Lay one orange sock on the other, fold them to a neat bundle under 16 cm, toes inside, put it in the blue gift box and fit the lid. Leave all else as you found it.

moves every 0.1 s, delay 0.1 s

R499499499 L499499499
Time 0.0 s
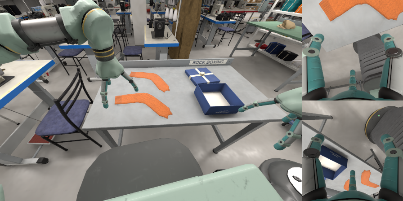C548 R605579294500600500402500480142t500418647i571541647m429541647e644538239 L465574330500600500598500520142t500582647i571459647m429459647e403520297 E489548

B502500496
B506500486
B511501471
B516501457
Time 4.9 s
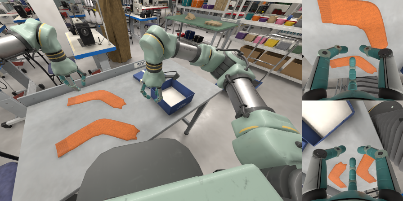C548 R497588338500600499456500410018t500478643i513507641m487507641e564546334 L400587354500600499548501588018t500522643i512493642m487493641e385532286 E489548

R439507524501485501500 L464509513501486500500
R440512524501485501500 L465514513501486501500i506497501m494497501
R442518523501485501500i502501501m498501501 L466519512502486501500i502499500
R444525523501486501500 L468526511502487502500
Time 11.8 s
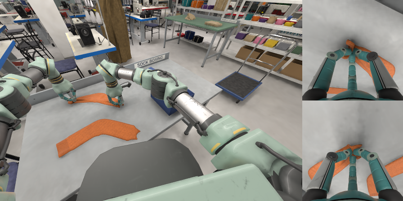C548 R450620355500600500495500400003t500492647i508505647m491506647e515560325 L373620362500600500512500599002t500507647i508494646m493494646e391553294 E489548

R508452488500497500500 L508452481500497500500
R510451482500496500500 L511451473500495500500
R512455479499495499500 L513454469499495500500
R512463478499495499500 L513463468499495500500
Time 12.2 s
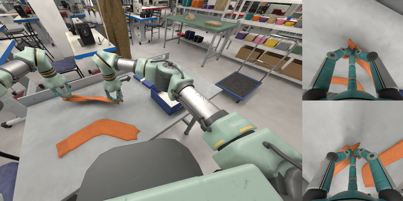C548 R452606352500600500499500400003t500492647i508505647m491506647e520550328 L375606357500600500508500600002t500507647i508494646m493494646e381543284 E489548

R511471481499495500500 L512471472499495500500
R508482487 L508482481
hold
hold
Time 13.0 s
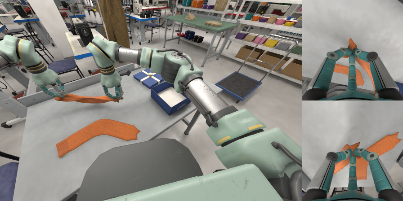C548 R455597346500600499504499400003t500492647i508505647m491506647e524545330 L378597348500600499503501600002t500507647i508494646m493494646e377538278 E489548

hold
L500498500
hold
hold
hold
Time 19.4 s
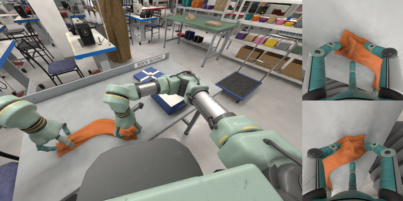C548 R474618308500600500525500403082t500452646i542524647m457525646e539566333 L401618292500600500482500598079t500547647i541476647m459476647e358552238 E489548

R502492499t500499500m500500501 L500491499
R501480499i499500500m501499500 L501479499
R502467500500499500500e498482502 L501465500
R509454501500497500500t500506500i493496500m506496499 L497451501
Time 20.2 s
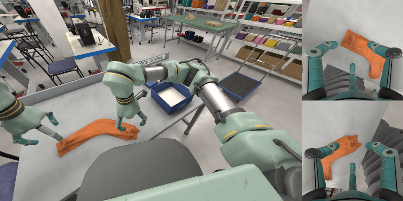C548 R487598310500600500535500406056t500462645i531518645m470517645e549552335 L394594294500600500482500598082t500549646i542475646m457475646e358545235 E489548

R567493511500485500500t500510499i488493498m511493498 L467472505
R568495511500485500500t500498501i504502501m496503501 L467474505
R568495511500485500500t500502501i501501501m499501501 L467474505
R568495511500485499500 L467474505
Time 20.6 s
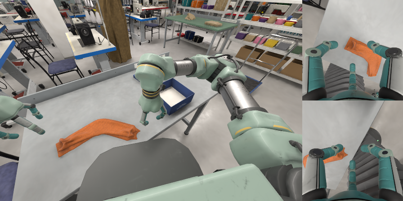C548 R510597314500600500551500414056t500463646i531518646m469518646e574549333 L383585296500600500482500598082t500549646i542475646m457475646e358542232 E489548

R567495511500484499500t500503501i499499501m502499501e573494476 L467474505
R567495511500484499500t500503499i496497499m504497499 L467474506
R565496510499485500500t500511497i486492496m514492496 L468475506
R556496509500488500500t500503499i497499499m502499499 L473478505
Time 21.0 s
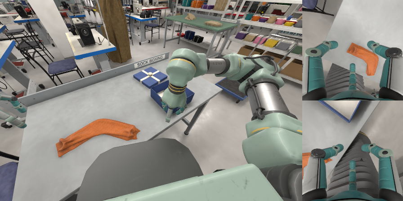C548 R530595318500600500565500424045t500468646i526515645m474515645e599547324 L372578298500600500482500598082t500549646i542475646m457475646e358539232 E489548

R543497507500490500500t500510498i489494497m511494497 L479483503
R526497503t500497502i505503503m495503503 L488489501
Ri505503502m495503502
hold
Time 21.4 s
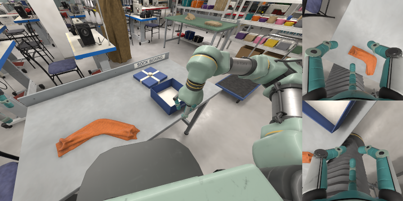C548 R541595320500600500571500430042t500470646i524514646m475514646e610546316 L366574299500600500482500598082t500549646i542475646m457475646e358537233 E489548

hold
Rt500499500
hold
B499501503
B497503514
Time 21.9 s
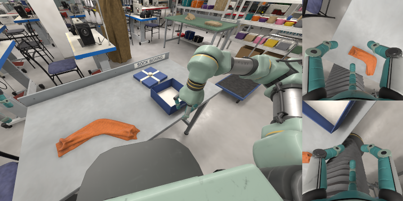C548 R541595320500600500571500430048t500468647i527516646m472516646e610546316 L366574299500600500482500598082t500549646i542475646m457475646e358537233 E489548

R500499499 B494507529
B492510543
B489514555
B486516565
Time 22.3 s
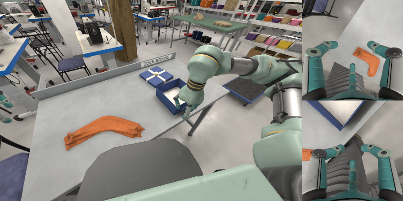C548 R541595320500600500571500430048t500468647i527516646m472516646e607546317 L366574299500600500482500598082t500549646i542475646m457475646e357537228 E489548

B485517571
B484517574
B484517574
B485516570
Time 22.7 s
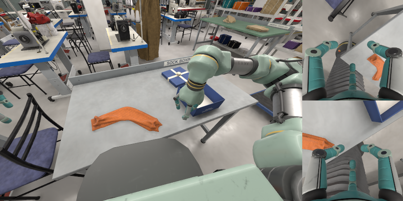C548 R541595320500600500571500430048t500468647i527516646m472516646e607546318 L367574299500600500482500598082t500549646i542475646m457475646e357537227 E489548

B487515563
B489513553
B492510540
B495506525
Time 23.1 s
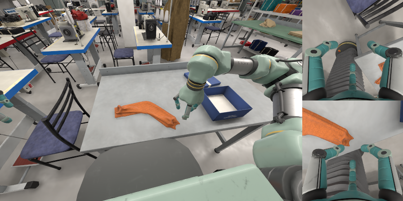C548 R541595320501600500571500430048t500468647i527516646m472516646e611546317 L367574299500600500482500598082t500549646i542475646m457475646e359537233 E489548

hold
hold
hold
hold
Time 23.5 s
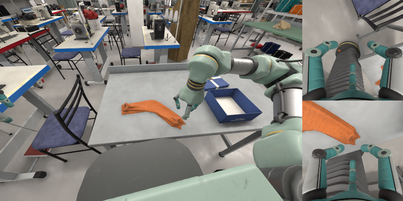C548 R541595320500600500571500430048t500468647i527516646m472516646e610546316 L367574299500600500482500598082t500549646i542475646m457475646e358537233 E489548

hold
hold
hold
hold
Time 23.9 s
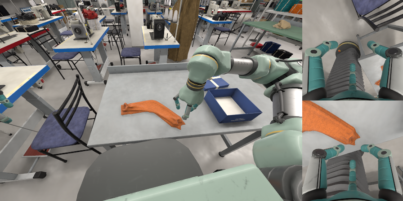C548 R541595320500600500571500430048t500468647i527516646m472516646e610546316 L367574299500600500482500598082t500549646i542475646m457475646e358537233 E489548

hold
E490500
E465499
E437498
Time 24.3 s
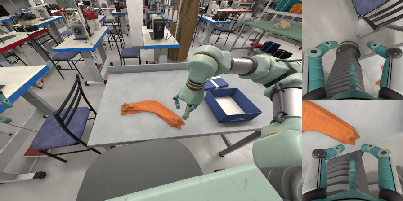C548 R539595321500600500572500431048t500468647i527516646m472516646e608546318 L365574296500600500480500598082t500549646i542475646m457475646e358537230 E488548

E419498
E424498
E449499
hold
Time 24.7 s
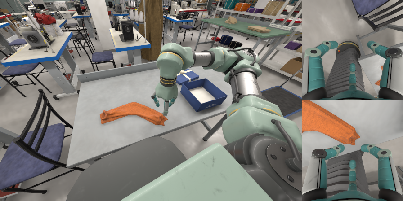C547 R508595328500600500591500458048t500468647i527516646m472516646e574546348 L351574249500600500450500586082t500549646i542475646m457475646e365537184 E469547

hold
hold
hold
hold
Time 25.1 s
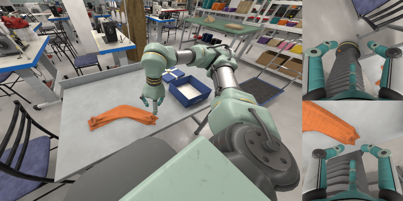C547 R504595328500600500592500461048t500468647i527516646m472516646e570546350 L350574244500600500447500585082t500549646i542475646m457475646e367538179 E467547

hold
R501512499
R501527499
R502542499
R502548500
R501548500
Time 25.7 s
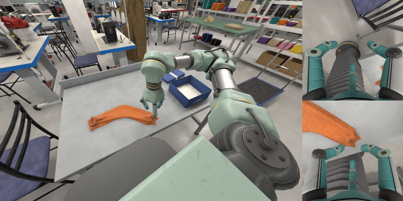C547 R504605328500600500592500461048t500468647i527516646m472516646e571553350 L350574244500600500447500585082t500549646i542475646m457475646e367538179 E467547

R501543500
R501534499
R501525499
R501515499
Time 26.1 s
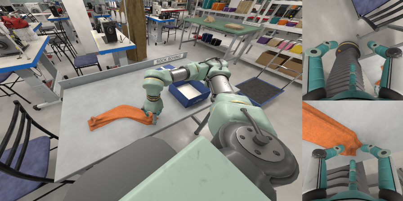C547 R504619328500600500592500461048t500468647i527516646m472516646e571560350 L350574244500600500447500585082t500549646i542475646m457475646e367537179 E467547

hold
hold
hold
hold
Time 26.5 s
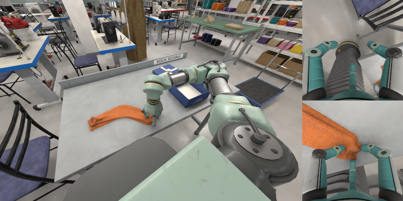C547 R504622328500600500592500461047t500469646i527516646m472516646e571562350 L350574244500600500447500585082t500549646i542475646m457475646e367538179 E467547

R501500500
R501501500t500499500
hold
Rt500503500i497498500m503498500
Ri496498500m504498500
Rt500504500i496498500m504498500
Rt500504500i496498500m504498500
R502501499i496497500m504498500
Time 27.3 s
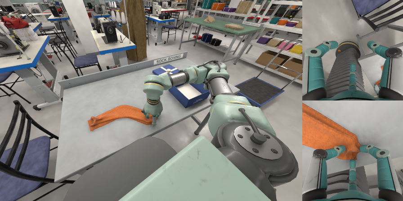C547 R504622328500600500592500461040t500472646i524514646m476514646e571562350 L350574244500600500447500585082t500549646i542475646m457475646e367538179 E467547

Rt500504500m504498500
Ri496497500m504498500
Rt500504500i496498500m504498500
Ri496498500m504497500
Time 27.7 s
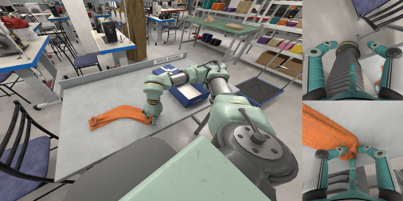C547 R504622328500600500592500461030t500476646i519511646m481512646e571562350 L350574244500600500447500585082t500549646i542475646m457475646e367538179 E467547

R502502499t500503501i496498500m504497500
Rt500503501i496497500m504497500
R502501499t500504500i496497500m504497500
Rt500499500i496497500m504497500
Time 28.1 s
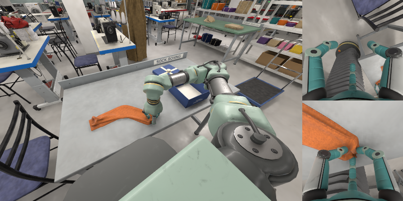C547 R504622328499600500592501461022t500479647i515509647m485509647e571562350 L350574244500600500447500585082t500549646i542475646m457475646e367538179 E467547

Ri495497500m505497500
Ri495497500m505497500
Ri495497500m505497500
R502501500500500500500i494497499m506497499
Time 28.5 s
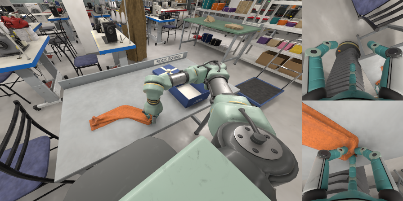C547 R504622328500600500592500461016t500478646i511506647m489506647e571562350 L350574244500600500447500585082t500549646i542475646m457475646e367538179 E467547

Ri494497499m506497499
Ri494497499m506497499
Ri494497499m504498499
Rt500505499i491495495m509495495
Rt500516494i478488485m522488485
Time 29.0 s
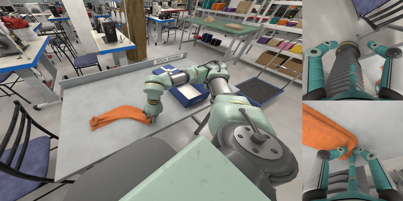C547 R504622328500600500592501461012t500477646i508504648m491504648e571562350 L350574244500600500447500585082t500549646i542475646m457475646e367538180 E467547

Rt500525487i469483473m532483473
Rt500525486i467483470m534483470
Rm534484471
Ri467485472
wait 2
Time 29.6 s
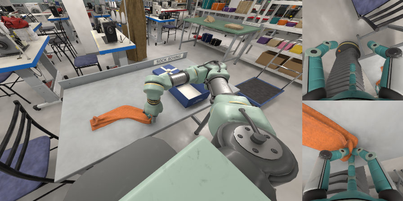C547 R504622328500600500592500461005t500483645i507500646m492501646e572562350 L350574244500600500447500585082t500549646i542475646m457475646e367537179 E467547

hold
R495490502499498499500
R488480505499496497500
R477470509499493496500
R470467512499490494500
R463470515499488493500
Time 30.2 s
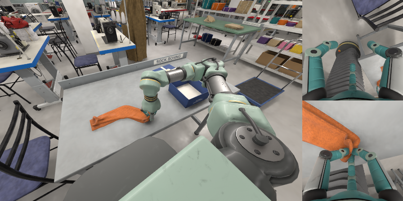C547 R500616330503600499594497466005t500484644i507501646m492500646e563556352 L350574244500600500447500585082t500549646i542475646m457475646e367537179 E467547

R458474517500486492500t500521488
R454480519501485492500
R452483519502484492500
R451488516502484492500
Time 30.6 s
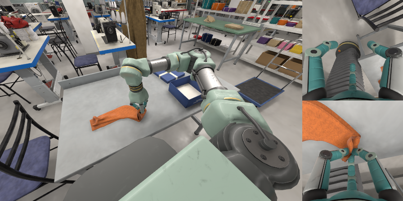C547 R483607337514599501598487484005t500484644i506501646m491500646e543547354 L350574244500600500447500585082t500549646i542475646m457475646e367537179 E467547

R452493512501484491500
R454499505500485491500
R456504500500485492500
R457509495499485492500
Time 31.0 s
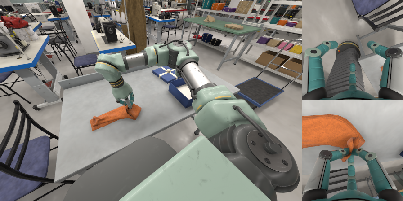C547 R469606340523597504597477500005t500484644i506501646m491500646e522541350 L351574244500600500447500585082t500549646i542475646m457475646e367537179 E467547

R458512492499485492500
R461515490499487493500
R464516490499489494500
R470518492499493496500
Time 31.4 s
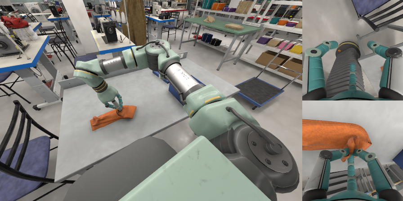C547 R455610338531595507593468516004t500484644i503503646m491499646e503541343 L351574244500600500447500585082t500549646i542475646m457475646e368537179 E467547

R477517494i477482476
R487512497i480483478
hold
R500500499500499501500
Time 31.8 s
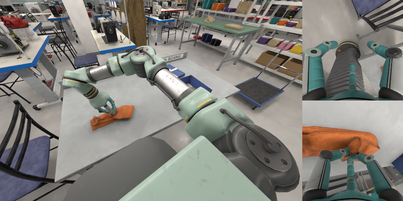C547 R447616336534594507591465521005t500485644i495503642m490498646e496545339 L351574244500600500447500585082t500549646i542475646m457475646e368537179 E467547

hold
hold
hold
R500498499t500516491i484487483m530488477
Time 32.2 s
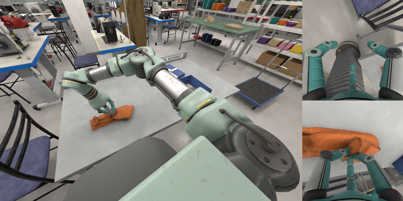C547 R447616336533594508591466522006t500485644i495503642m489497647e496545339 L351574244500600500447500585082t500549646i542475646m457475646e368537179 E467547

R499498499t500497499i507500499m508501493
R498497499t500475502i533516505m478517500
R498497499t500468503i544522505m468523501
R499497499t500468501i541519503m465527501
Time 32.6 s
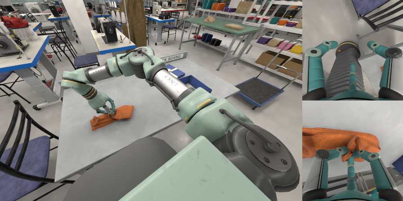C547 R446615336533594508591466521043t500464646i520515647m475509647e495544339 L351574244500600500447500585082t500549646i542475646m457475646e368537179 E467547

R499497499t500486500i523510500m481516500
R499495499t500497500m494507499
R500492499i502501500
R504481500
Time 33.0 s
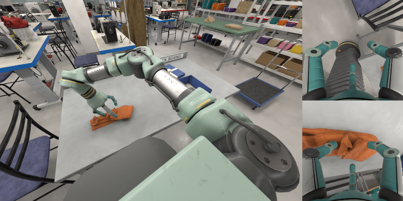C547 R445614335534594508591466522083t500450647i542525647m457524646e495544338 L351574244500600500447500585082t500549646i542475646m457475646e368537179 E467547

R510470501500502501500t500504500i496498500m504498500
R522470505500506506500t500505500e532488517
R535478508499510511500t500505500i496497500m504498500
R543490510499513515500t500505500i496497500m504498500
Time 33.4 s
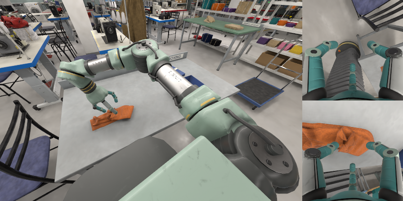C547 R451606337529596506594471517075t500455647i539523647m461523646e504539343 L351574244500600500447500585082t500549646i542475646m457475646e368537179 E467547

R546498511499515516500t500509500i493496500m508496500
R545502510499515517500t500503500i496498500m504498500
R543503509498515516500t500511498i486492497m514492497
R537503507499512514500t500505500i496498500m504497500
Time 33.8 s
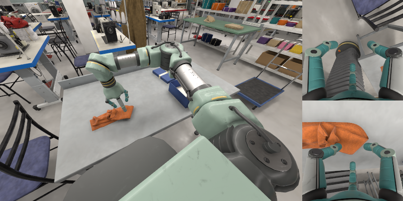C547 R465606340510600501600490500059t500462646i532518646m468519646e529545352 L351574244500600500447500585082t500549646i542475646m457475646e367537179 E467547

R529502505499510510500t500505500i496498500m503498500
R518501503499506506500t500503500i496498500m503498500
Rt500514496i482490494m517490494
Rt500503499i496498499m504498499
